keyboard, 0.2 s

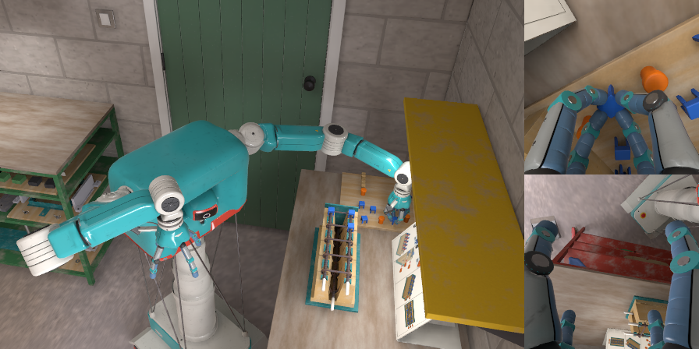R -205 919 810, 0 100 1, 68 -1 73, 126, tips 0 -73 123, 72 0 123, 0 72 123, -72 0 123. L 521 1243 1306, 0 100 0, -99 0 -11, 17, tips 0 14 123, 15 0 123, 0 -16 123, -15 0 123. Base. Camera 1287, 1 62 78, 100 -1 0

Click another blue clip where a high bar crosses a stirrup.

L> a3 r14 s1 q1 x15
